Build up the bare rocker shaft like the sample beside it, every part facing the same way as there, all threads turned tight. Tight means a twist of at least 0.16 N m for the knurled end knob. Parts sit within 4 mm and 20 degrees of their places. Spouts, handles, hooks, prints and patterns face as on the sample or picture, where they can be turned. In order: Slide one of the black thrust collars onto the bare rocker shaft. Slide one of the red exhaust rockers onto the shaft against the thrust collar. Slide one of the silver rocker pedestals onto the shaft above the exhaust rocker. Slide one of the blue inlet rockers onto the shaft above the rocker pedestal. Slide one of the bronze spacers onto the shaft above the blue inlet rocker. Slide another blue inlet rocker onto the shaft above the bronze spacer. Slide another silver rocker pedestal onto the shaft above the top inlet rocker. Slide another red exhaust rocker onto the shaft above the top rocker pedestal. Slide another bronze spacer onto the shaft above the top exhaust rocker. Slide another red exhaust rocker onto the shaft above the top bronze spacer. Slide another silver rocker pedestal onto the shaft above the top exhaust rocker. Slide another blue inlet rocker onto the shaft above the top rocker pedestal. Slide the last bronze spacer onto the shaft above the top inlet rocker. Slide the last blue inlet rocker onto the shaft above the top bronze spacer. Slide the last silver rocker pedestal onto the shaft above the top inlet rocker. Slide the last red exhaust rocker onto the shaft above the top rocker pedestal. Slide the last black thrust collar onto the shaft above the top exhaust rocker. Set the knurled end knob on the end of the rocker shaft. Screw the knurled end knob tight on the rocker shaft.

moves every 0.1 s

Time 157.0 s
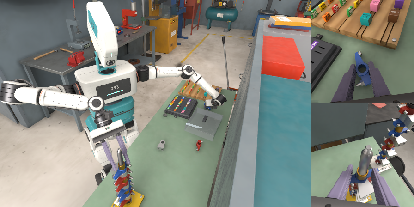C536 R466658358538572442416500446051e367594395 L610729553495572569600500507030e556643538

hold
hold
hold
R495493507 L500490499
R491487515500500500511 L500478497499501500500
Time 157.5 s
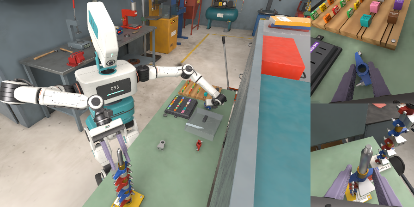C536 R465657360538572442416500445051e366594396 L610726553495572569600500507030e556642539

R488482524500498500500 L500467488497505500500
R490484530500495501500 L500461477495510500500
R499495532500489501500e488497506 L500463464493515500500
R510509533501482501500e492504500 L499469455491518501500
